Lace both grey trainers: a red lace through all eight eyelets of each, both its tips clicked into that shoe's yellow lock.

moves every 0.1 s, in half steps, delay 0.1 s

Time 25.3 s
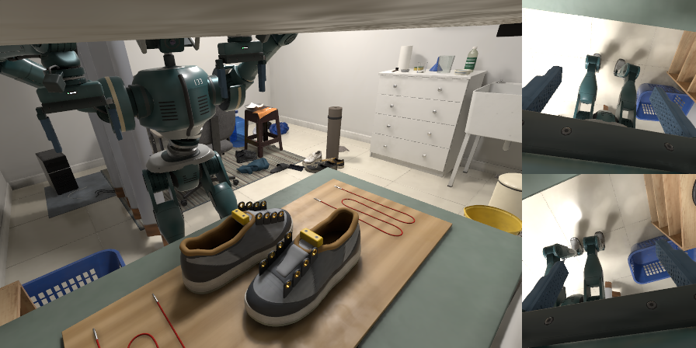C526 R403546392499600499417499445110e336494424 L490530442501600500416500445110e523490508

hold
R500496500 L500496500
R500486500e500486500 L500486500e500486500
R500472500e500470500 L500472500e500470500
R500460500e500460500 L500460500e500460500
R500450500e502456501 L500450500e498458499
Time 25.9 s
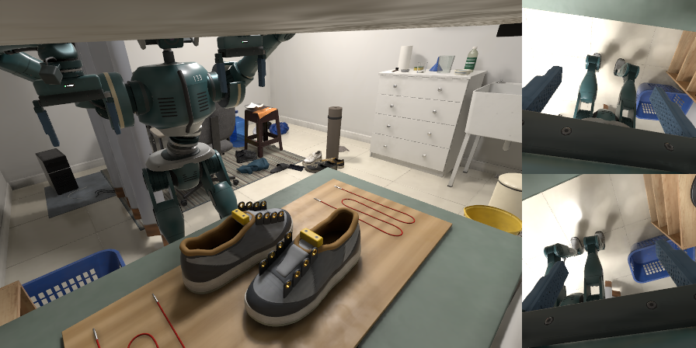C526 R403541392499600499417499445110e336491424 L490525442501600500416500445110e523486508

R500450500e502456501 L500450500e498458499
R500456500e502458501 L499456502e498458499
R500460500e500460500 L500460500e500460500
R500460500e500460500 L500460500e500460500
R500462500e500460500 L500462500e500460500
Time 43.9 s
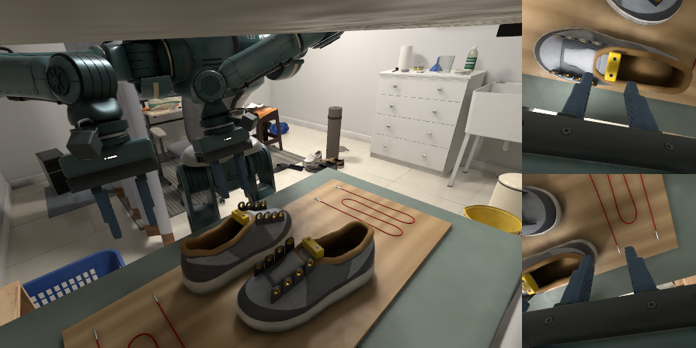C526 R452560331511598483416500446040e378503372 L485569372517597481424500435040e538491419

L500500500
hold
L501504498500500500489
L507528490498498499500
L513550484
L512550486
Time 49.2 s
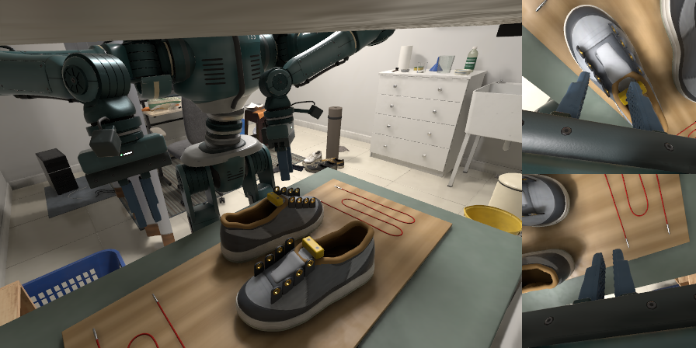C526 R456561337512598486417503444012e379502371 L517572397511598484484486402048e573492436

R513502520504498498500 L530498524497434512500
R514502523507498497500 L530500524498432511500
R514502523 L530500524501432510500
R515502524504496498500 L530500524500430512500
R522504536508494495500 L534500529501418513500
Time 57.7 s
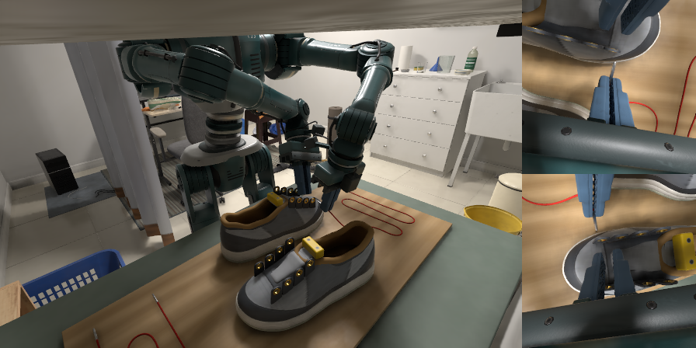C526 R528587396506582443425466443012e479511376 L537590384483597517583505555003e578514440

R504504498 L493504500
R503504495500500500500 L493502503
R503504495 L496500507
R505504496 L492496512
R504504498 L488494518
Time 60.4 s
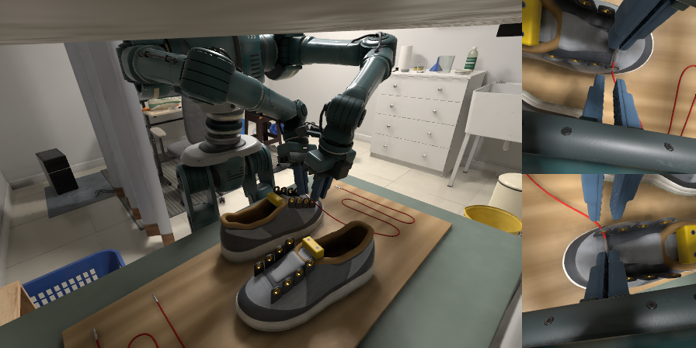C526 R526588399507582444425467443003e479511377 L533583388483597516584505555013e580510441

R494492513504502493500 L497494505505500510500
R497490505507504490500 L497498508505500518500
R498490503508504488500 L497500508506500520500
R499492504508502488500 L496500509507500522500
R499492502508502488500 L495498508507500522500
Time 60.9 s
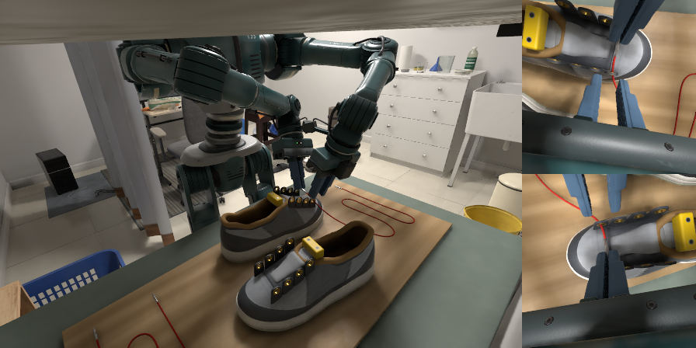C526 R525585401513584448421477443003e476510374 L532582390468592522582515555020e581513444

R499492502510504485500 L496500509506498523500
R501492503511506483500 L495500511507498526500
R502490501514504483500 L494500513509500527500
R500490500514504483500 L494500513509500527500
R500492500510504485500 L495500508507500522500
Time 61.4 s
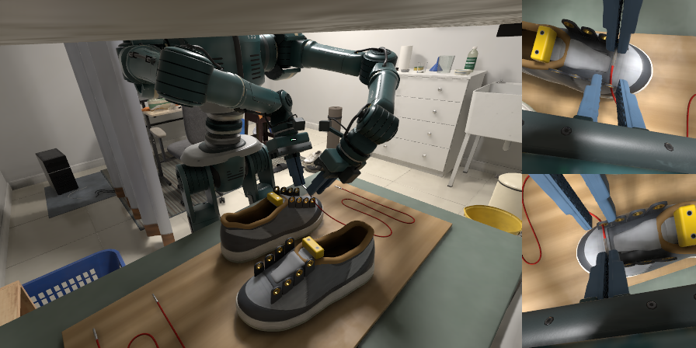C526 R525583401525587457417496444003e469510368 L531582393447580529576530557020e583520447

L498500503502500511500
L499500502
R500500500
hold
L495500504501500498492
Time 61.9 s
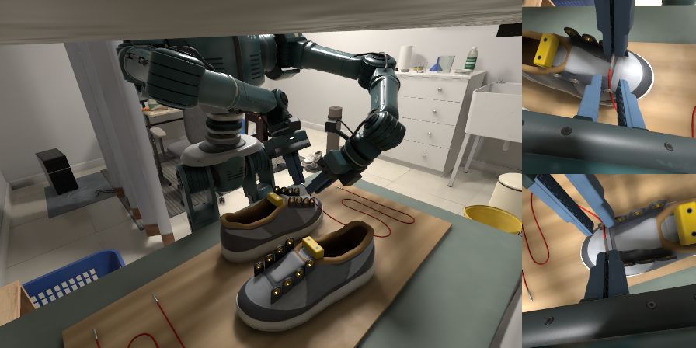C526 R525582402527587458416500445003e467511367 L531582394443577529574534558020e583522447

L486502510
L484502513500498500500
L487502513
L493502507
L498500503
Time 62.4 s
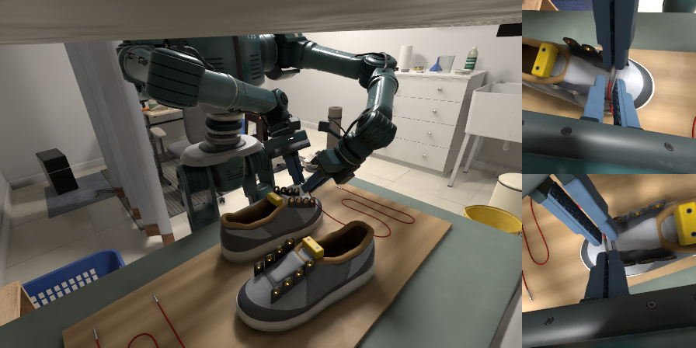C526 R525582402527587458416500445003e467510367 L528583396443577529574533558012e584522449

hold
hold
L500500500500500500488
hold
hold
hold
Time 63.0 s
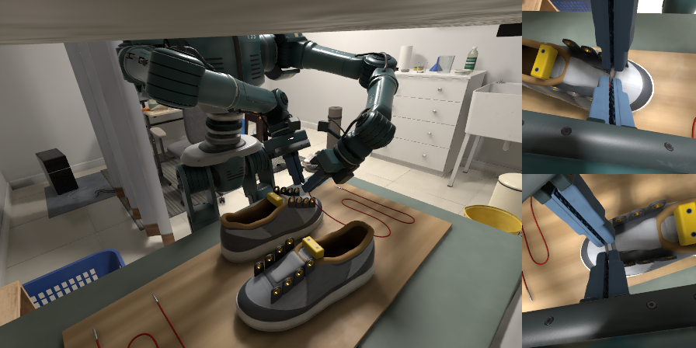C526 R525582402527587458416500445003e467510367 L527583397443577529574533558003e584522449

hold
hold
R500500500500500500510
hold
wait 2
R498498503
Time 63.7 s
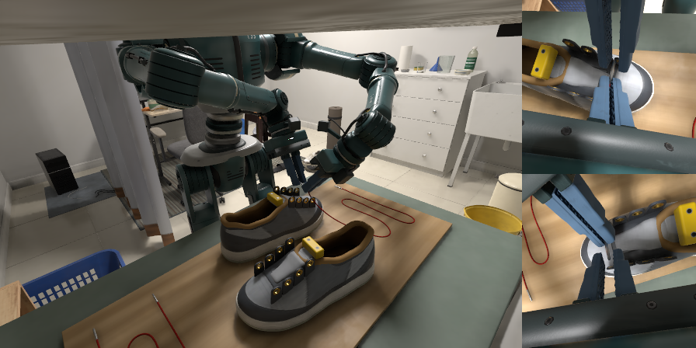C526 R525582402527587458417500445013e467510367 L527582397443577529574533558003e584522449

R492494512
R490492515 L500500500495500497500
R492496512 L499500502485500490500
R495498508 L499500502478502486500
R495500508 L499500502477502485500
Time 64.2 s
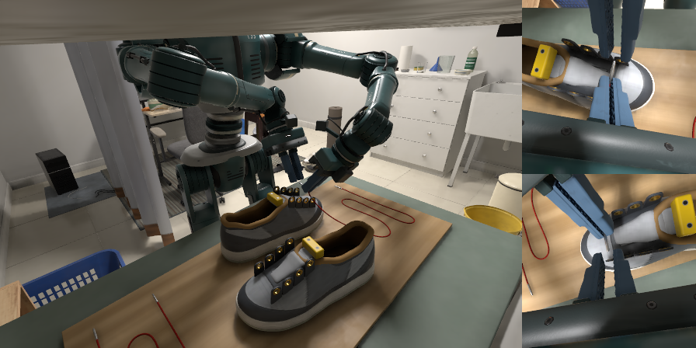C526 R523581404528587458417500445013e468510368 L527583397447581523576534556003e586520451

R492502512 L499502502475500484500
R486508517497502501500 L499506502472500481500
R485516519494502501500 L498508503473502482500
R489522517492502502500 L499510502483502486500
R495526508492502502500 L500512500491500492500
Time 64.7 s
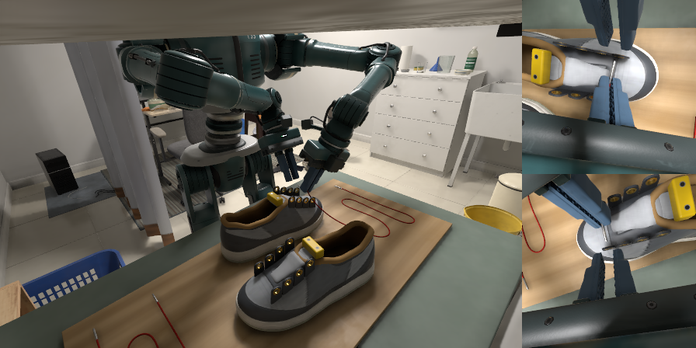C526 R521583408527586456416499446013e471512370 L527584397460591504581534547003e590516456

R500532500494502501500 L500516500
R503528495496500502500 L501516503
L500508500
R500502500500500500500
hold
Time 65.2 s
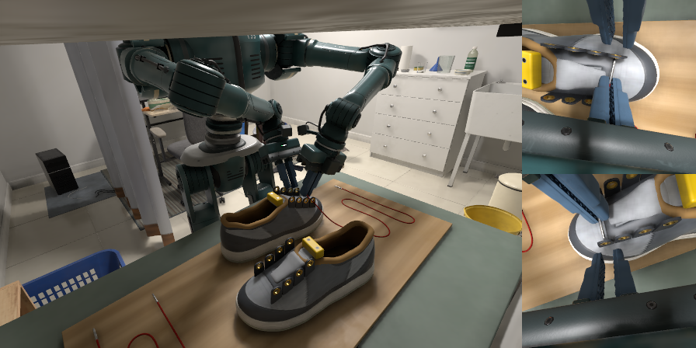C526 R521589409525584452416495447013e474516373 L527587397463593500583533546003e590517456

hold
R501500498 L500500500497500501500
L499500502
R503502499 L495502511
R504502498 L489504517e504494505
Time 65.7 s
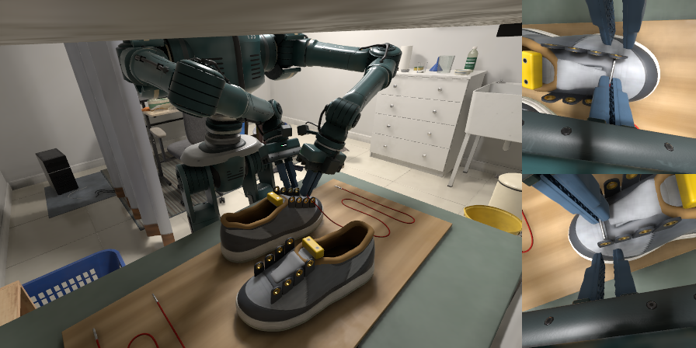C526 R521590408525584452415495447013e474516373 L527587398463593499583534545003e590517457

R503504495 L487504520
R503504495 L488502518500502500500
L492502512
R500502500
hold
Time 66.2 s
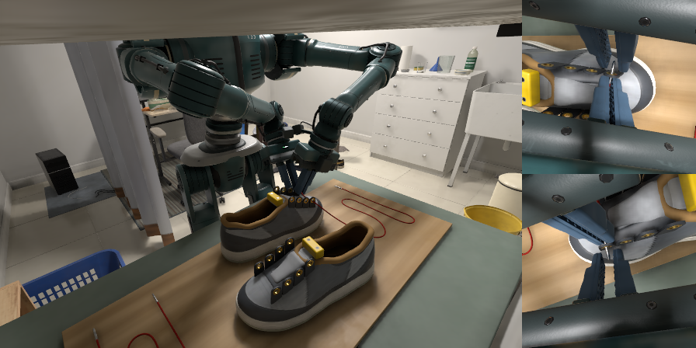C526 R522590408525584452415495447013e474516373 L524588402463593499583534545003e591516458

R500500500500502500488
hold
hold
hold
hold
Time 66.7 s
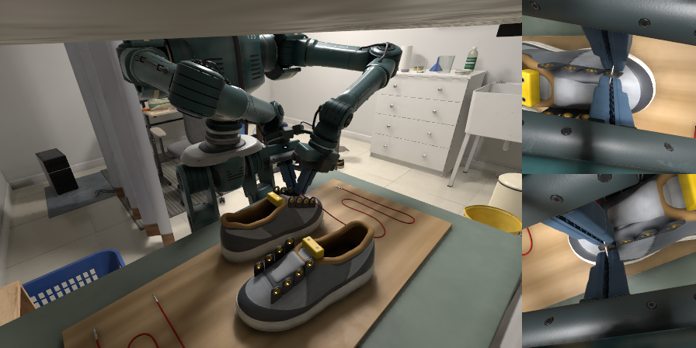C526 R521590408525584452415495448003e474516373 L524588402463593499583534545003e591516458

hold
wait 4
L500500500500500500510
hold
hold
hold
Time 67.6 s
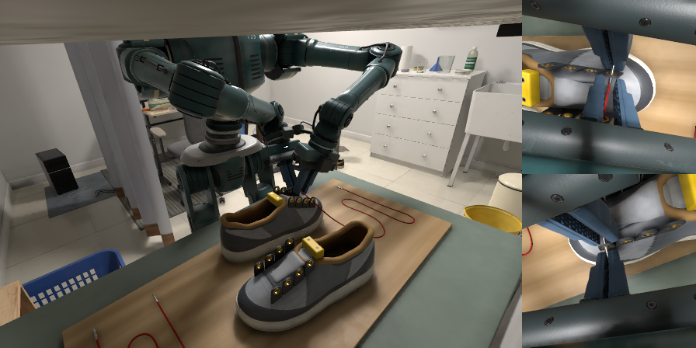C526 R522590408525584452415495447003e474516373 L524588402463593499583534545013e591516458

R499500502 L500498500
R496502507 L502488497
R491506513 L503478495
R488504518 L503476495
R485502519 L502480497
R483502522 L501484498
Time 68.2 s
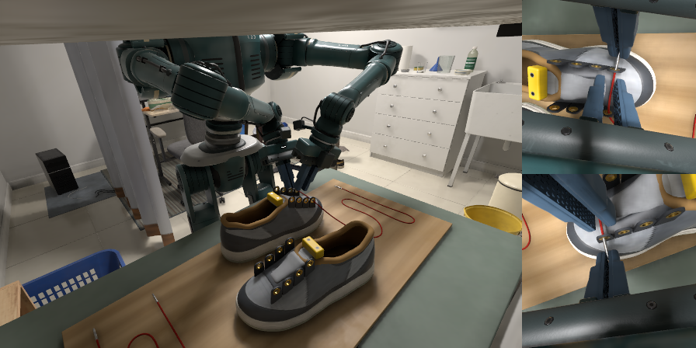C526 R520591410525584452415495447003e475517374 L525584401463593499583534545013e591514458

R485500523 L500488500502500501507
R489496517502498501500 L498492503503498502500
R495490508508498503500 L496496509507498504500
R496482502514500504500 L493498514510500507500
R496476502517500507500 L490498520515500510500
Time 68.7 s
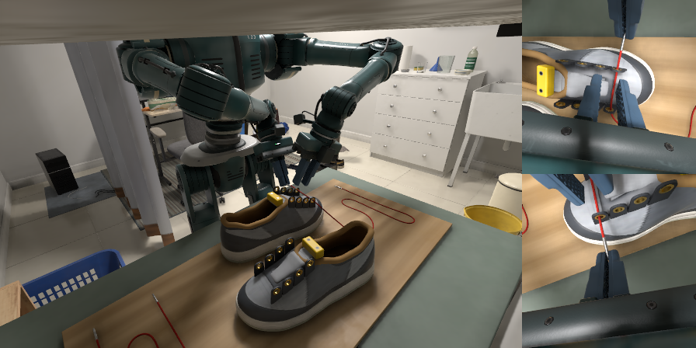C526 R517590415525585454416496447003e476518375 L524581402461592501582534546020e591513458

R498470503522498507500 L488498526518498512500
R499470502522498507500 L489500524516498513500
R500482500514498504500 L493500514
L498500503503500502500
hold
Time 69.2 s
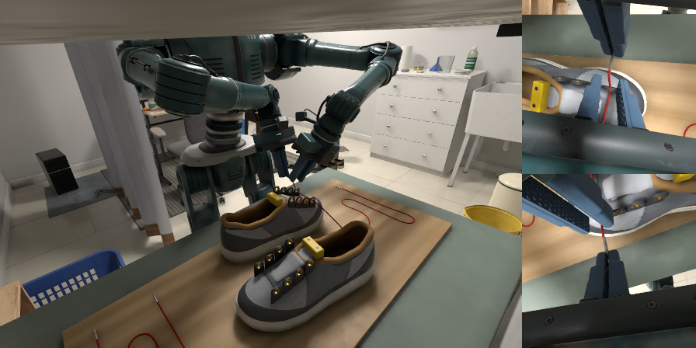C526 R516583416520593470416500445003e469514369 L522581408453587512579535551020e592516459

hold
hold
L491504506501500498492
L482508512
L484508513
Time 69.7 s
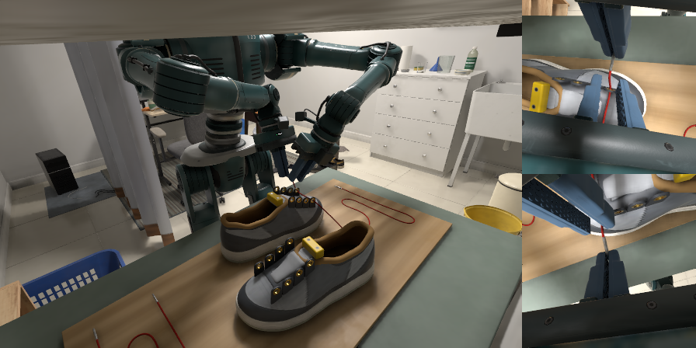C526 R516583416520593470416500445003e469514369 L521581408453587513579534552019e591516459

L491506511
L496502507
hold
L500500500
L501500498500498500488
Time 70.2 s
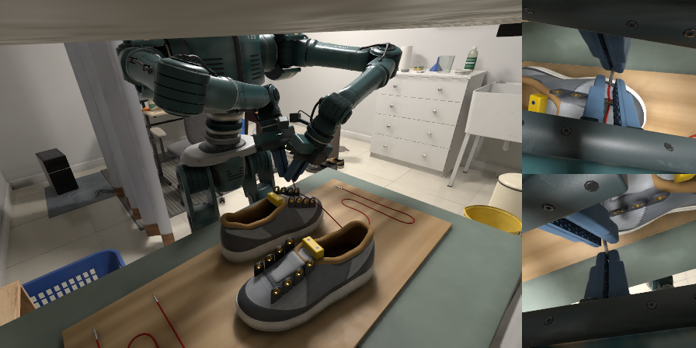C526 R516584416520593470416500445003e469514369 L519583410454588513579534552012e591517459

hold
L500500500500500500500
hold
hold
hold
R500500500500500500510
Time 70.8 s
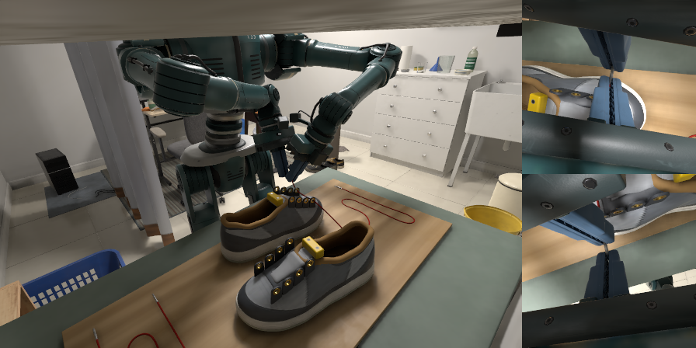C526 R516583416520593470416500445003e469514369 L519583410454588513578534552003e591517459

R500500500500500500509
hold
hold
R498500503 L501500498
R493500510e504510505 L504500493
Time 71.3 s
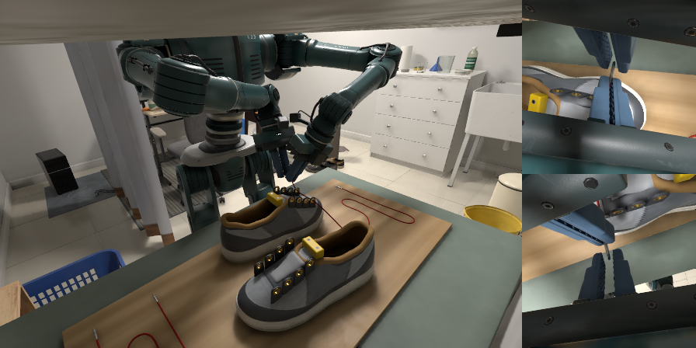C526 R516583416520593470416500445012e469514369 L519583410453588513578534552003e591517459

R488498514 L507502493
R487496513 L509502497
R478492500503504499488 L512502500
R463486480507512497500 L514504504
R443482463515520495500 L516504505
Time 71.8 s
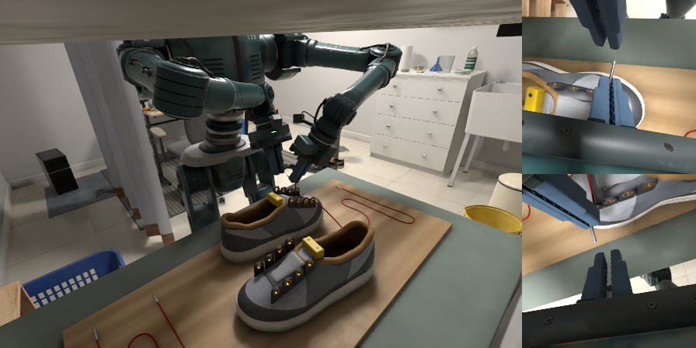C526 R510582416520594471414503449000e465515366 L522583409453587513578534552003e592517460

R429480451522528493500 L517504507
R427480433526538493500 L517506507
R437480411530548494500 L514506507
R451482396535558494500 L513504506
R467486390535566497500 L508502505
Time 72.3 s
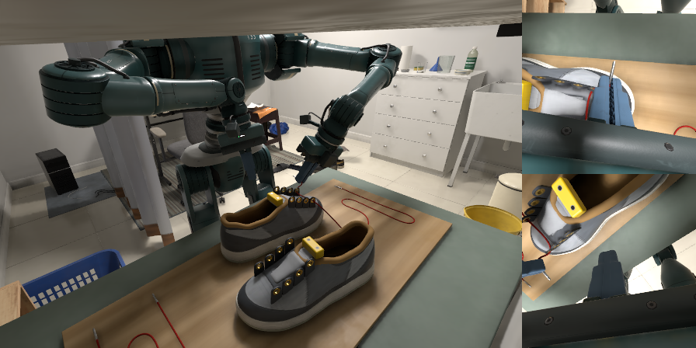C526 R493577399519597487403517483000e433513356 L526584411453587513578534552003e593517463

R483494398533574500500 L505502503
R501510422530576505500
R508524443525574509500
R507534459520568510500
R500540474515560510500e504516501
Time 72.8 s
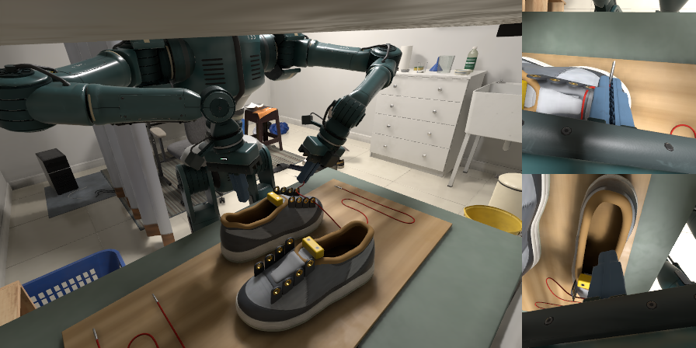C526 R490579376514599504416510554000e409514357 L527585411453587513578534552003e594517464

R494538484510550507500e499512502
R489536491507540504500 L505500503
R488536492505532503500 L515498510
R490530493503522502500 L524496518e511486524
R495514497 L536496526
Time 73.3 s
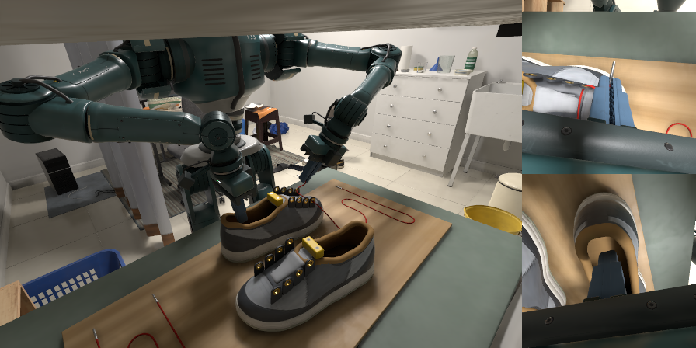C526 R488589373512599508444500583000e409519358 L529584413453588513578534552003e594517466

L543496533500502500500
L549494539498504499500
L554494542496508499500
R500500500 L554494542492514497500
L553494544491520496500
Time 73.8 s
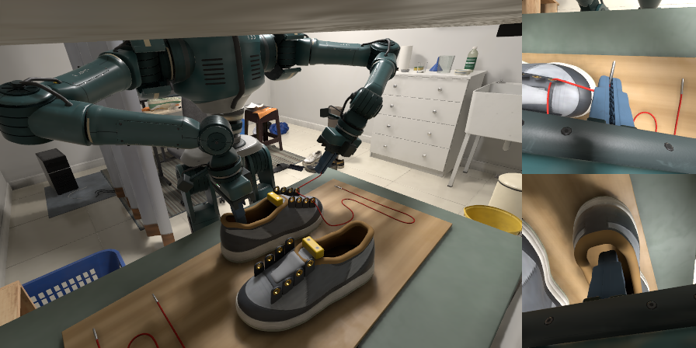C526 R488590372512599508446500584000e408519358 L543583424455588513582535546003e599514482

L553494544489526495500
L553494544486532493500
L551494543483538493500
L551494543483540493500
L551494546486542493500
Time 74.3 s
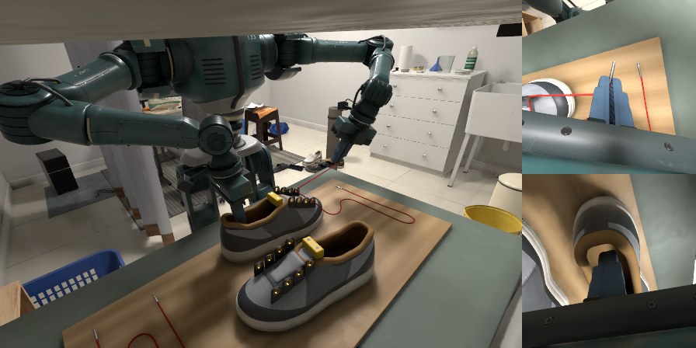C526 R488590372512599508446500584000e408519358 L557581435463592512592535516003e600512495

L551496546484546492500
L551496546484548492500
L550494547487548491500
L549494546488548492500
L549494546488548492500
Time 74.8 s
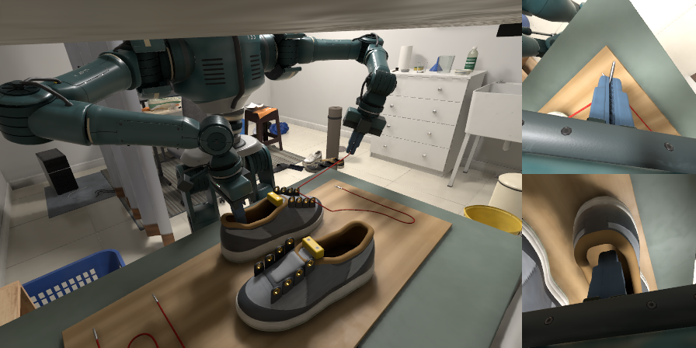C526 R488590372512599508446500584000e408519358 L571580447476596512592527470003e598510511

L549494546491546492500
L549494549493544493500
L550494547493540493500
L550496547494534494500
L549496549496530495500
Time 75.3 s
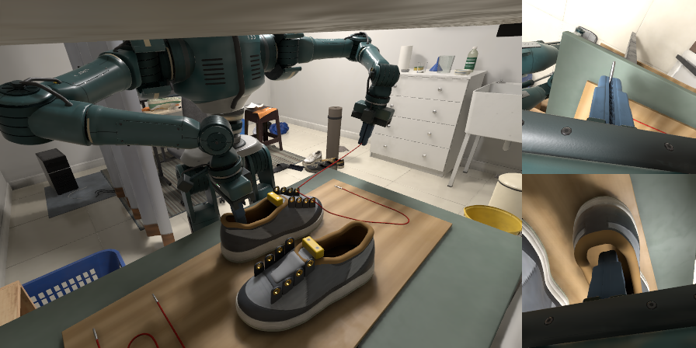C526 R488590372512599508446500584000e408519358 L585578460487599511573517433003e593508526

L548494548498524496500
L543494545499516497500
L534496536499510497500
L526498526501506498500
L518498516
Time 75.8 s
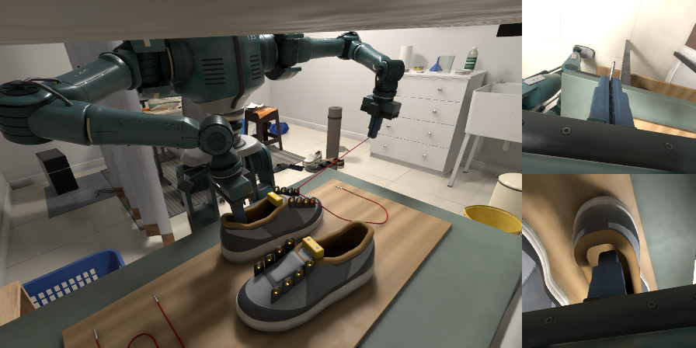C526 R488590372512599508446500584000e408519358 L597577472492599511561514422003e587507537

L510500507
L502500501
L500500500498500499500
hold
hold
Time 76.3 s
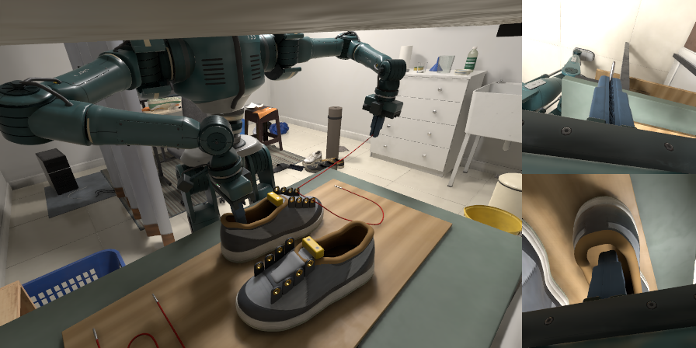C526 R488590372512599508446500584000e408519358 L599577473493599511560513421003e586507539

hold
hold
R505478503 L465504470496540507500
R510456507 L430508440491578511500
R513450509 L418508432489586510500
R516450508502506501512 L417508434487584508500
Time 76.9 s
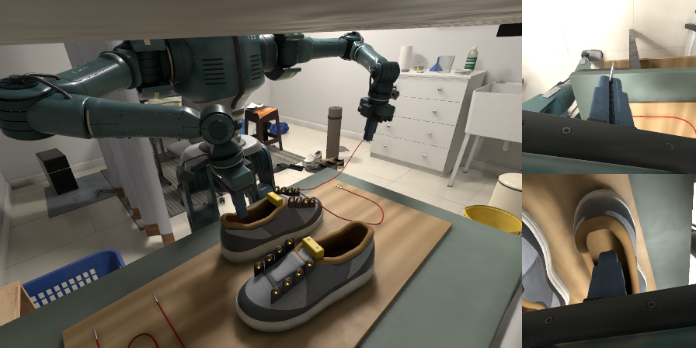C526 R489584373512599507446500584000e409518358 L589578465492599510526512404003e589507534

R520448506505534508500 L418508435484580506500e532504440
R524448504508562513500 L425510439485570505500e530500436
R524462504507568514500 L441508452487554501500
R521476504505562515500 L454504465491538499500
R518482505505558515500 L460504469491530499500
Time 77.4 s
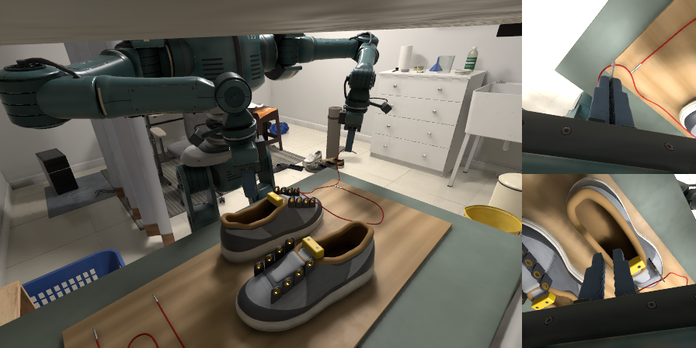C526 R495571375506599508493492599012e418512356 L568580449494600503459500409003e597509516

R520486506505560515500 L459504468491530499500
R531494515497568522500 L446506458489538498500
R542502527494574532500e598484504 L432508446487544494500
R552508537486576539500 L426510445487540491500
R557510544477574542500 L427510447485534490500e500514395
